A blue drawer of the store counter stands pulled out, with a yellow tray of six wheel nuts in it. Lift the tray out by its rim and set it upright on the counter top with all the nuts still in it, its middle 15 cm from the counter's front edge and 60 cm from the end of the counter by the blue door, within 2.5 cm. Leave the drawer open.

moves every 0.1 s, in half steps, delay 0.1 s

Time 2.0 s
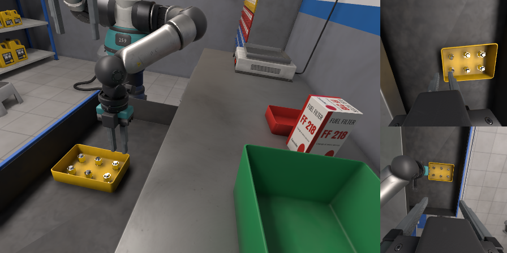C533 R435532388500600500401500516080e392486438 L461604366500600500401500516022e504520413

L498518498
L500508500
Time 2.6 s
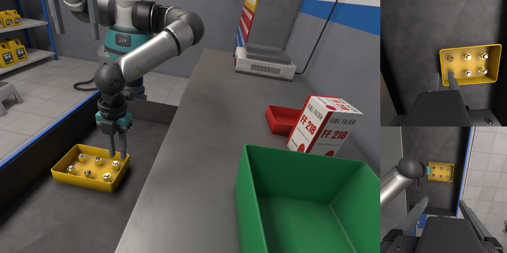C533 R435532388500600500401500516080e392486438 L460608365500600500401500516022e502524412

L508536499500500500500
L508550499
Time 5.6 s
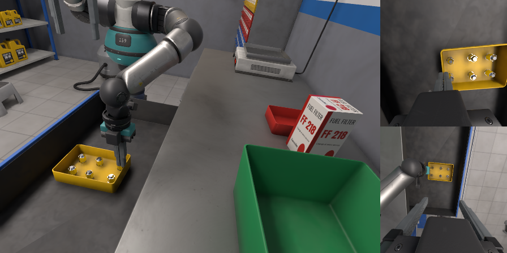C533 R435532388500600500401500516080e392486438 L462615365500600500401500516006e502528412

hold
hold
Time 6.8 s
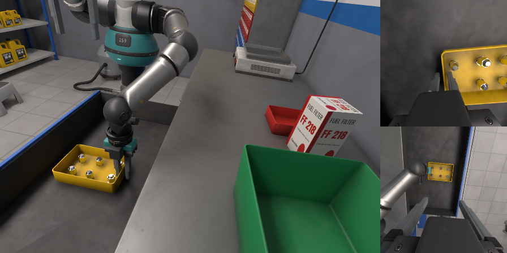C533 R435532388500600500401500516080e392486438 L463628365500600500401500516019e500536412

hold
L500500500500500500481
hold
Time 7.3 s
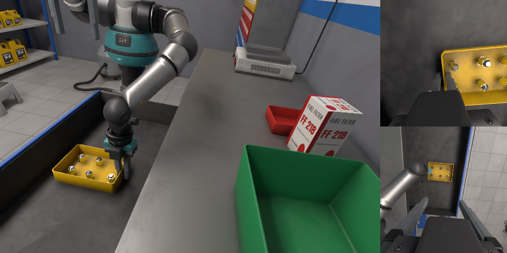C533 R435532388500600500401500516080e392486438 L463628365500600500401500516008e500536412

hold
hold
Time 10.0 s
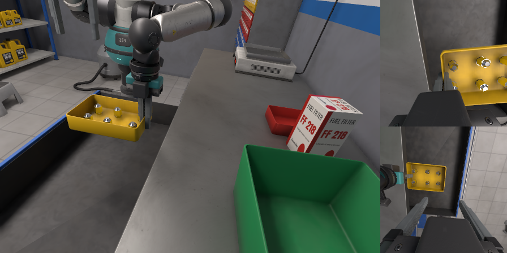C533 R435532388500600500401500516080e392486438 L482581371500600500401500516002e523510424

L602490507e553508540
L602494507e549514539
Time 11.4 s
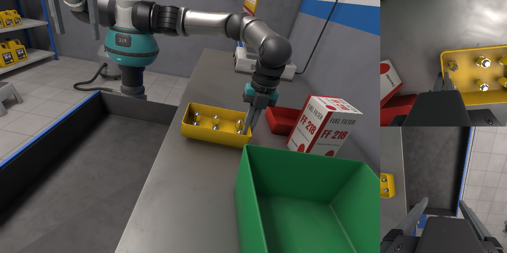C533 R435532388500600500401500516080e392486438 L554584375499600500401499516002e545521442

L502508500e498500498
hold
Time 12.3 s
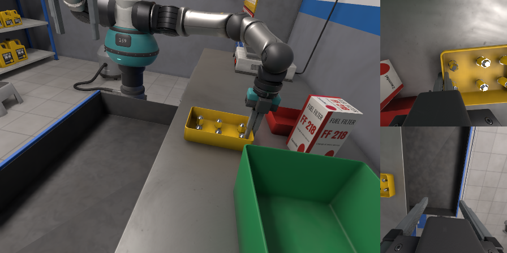C533 R435532388500600500401500516080e392486438 L555586375499600500401499516002e545521442

hold
L500498500
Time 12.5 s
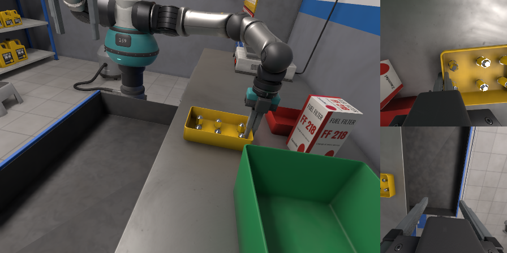C533 R435532388500600500401500516080e392486438 L555586376499600500401499516002e545521442

hold
L498502500
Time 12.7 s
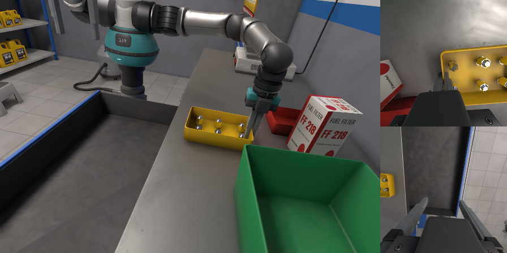C533 R435532388500600500401500516080e392486438 L555586375499600500401499516002e545521442

L498506502
L500508502
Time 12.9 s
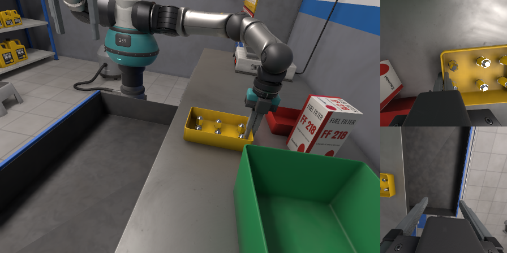C533 R435532388500600500401500516080e392486438 L555587375499600500401499516002e545521442

L500508502
L498508502
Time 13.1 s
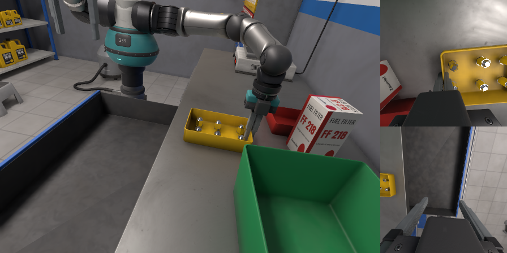C533 R435532388500600500401500516080e392486438 L555588375499600500401499516002e545522442

L500498500
hold
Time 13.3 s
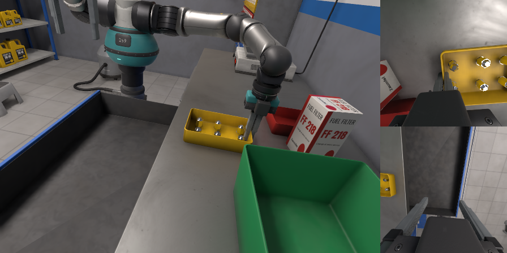C533 R435532388500600500401500516080e392486438 L555588375500600500401500516002e545522442

hold
L498498502
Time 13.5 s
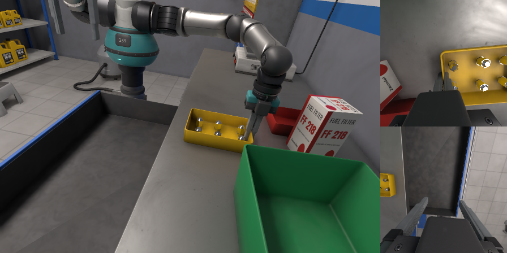C533 R435532388500600500401500516080e392486438 L555588375499600500401499516002e545522442

hold
hold
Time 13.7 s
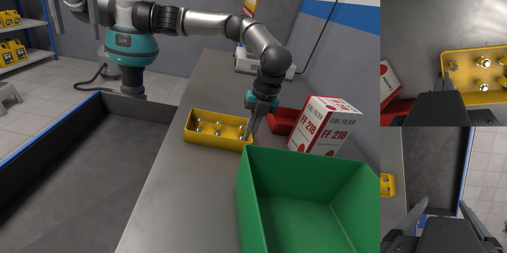C533 R435532388500600500401500516080e392486438 L555588375500600500401500516002e545522442

L498500502500500500512
hold
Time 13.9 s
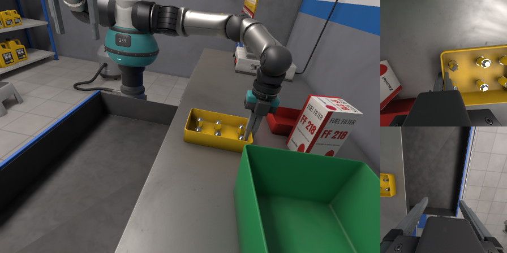C533 R435532388500600500401500516080e392486438 L555588375500600500401500516004e545522442

hold
hold
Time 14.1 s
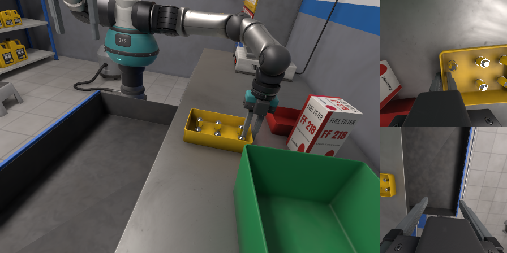C533 R435532388500600500401500516080e392486438 L555588376500600500401500517014e545522442

L500498500
L500486500
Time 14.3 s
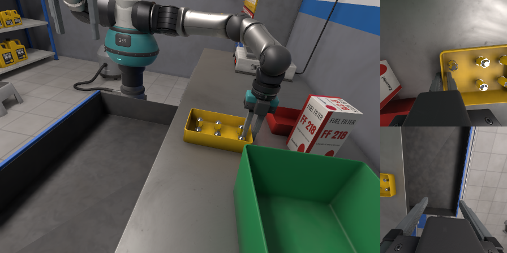C533 R435532388500600500401500516080e392486438 L555588376500600500401500516014e545522442

L500472500
L502450498
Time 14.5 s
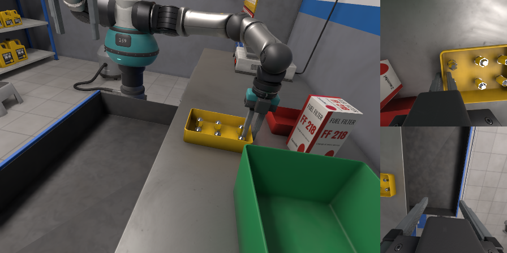C533 R435532388500600500401500516080e392486438 L555586376499600500401500516014e545522442

L504428499500500500510
L502412500
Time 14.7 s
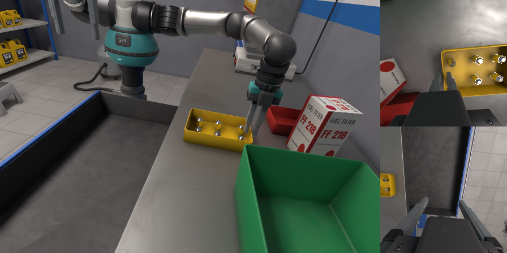C533 R435532388500600500401500516080e392486438 L555579375499600500401499516014e545520442

L500406500500500500520
L500416500
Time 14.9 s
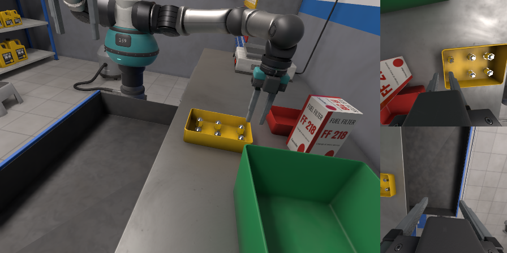C533 R435532388500600500401500516080e392486438 L555569376499600500401499517029e544517442

L500434500500500500517
L500456500e487474490
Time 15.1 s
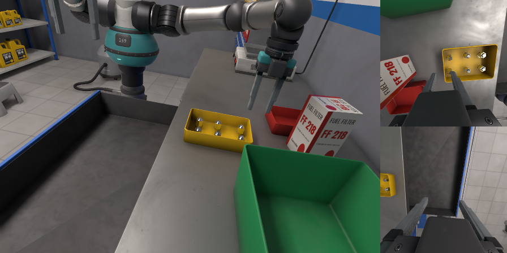C533 R435532388500600500401500516080e392486438 L555560376499600499401499516041e543514441

L500474498
L500488500
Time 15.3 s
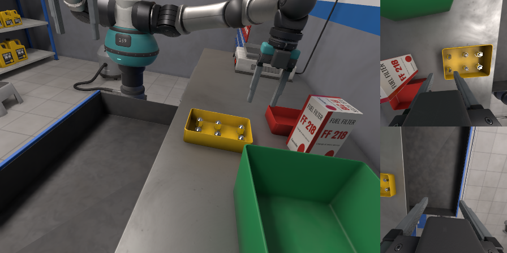C533 R435532388500600500401500516080e392486438 L555556376499600499401499516050e541512440

hold
hold
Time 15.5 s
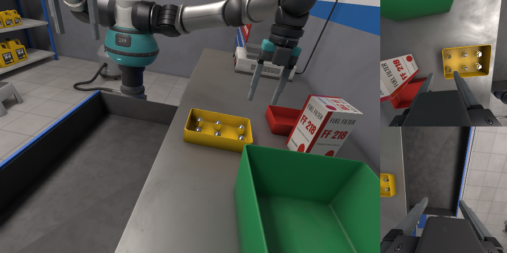C533 R435532388500600500401500516080e392486438 L555555376499600500401499516050e541511440

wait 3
L502502498
hold
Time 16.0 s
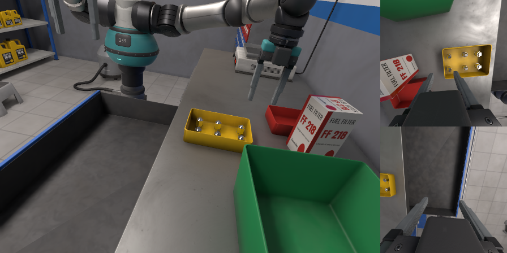C533 R435532388500600500401500516080e392486438 L555556376499600500401499516050e541511440

hold
hold
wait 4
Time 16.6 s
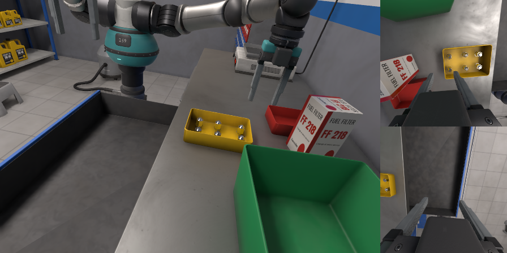C533 R435532388500600500401500516080e392486438 L556556375499600500401499516050e541511440

hold
L502500500
hold
L500500500
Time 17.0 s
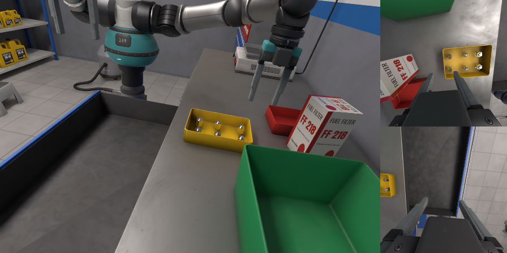C533 R435532388500600500401500516080e392486438 L556556375499600500401499516050e541511440

hold
hold
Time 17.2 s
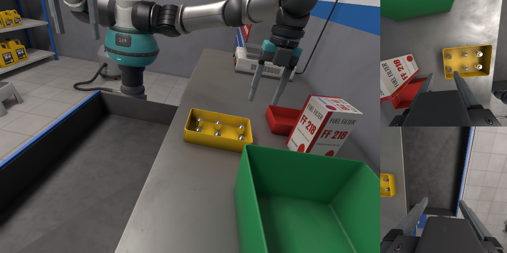C533 R435532388500600500401500516080e392486438 L556556375499600500401499516050e541511440

hold
hold
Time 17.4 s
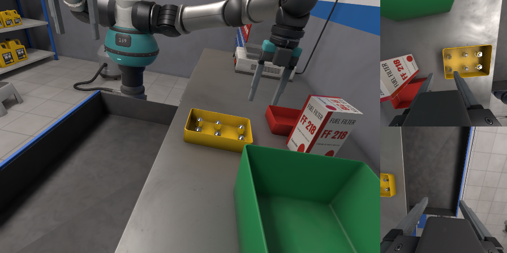C533 R435532388500600500401500516080e392486438 L556556375499600500401499516050e541511440

done
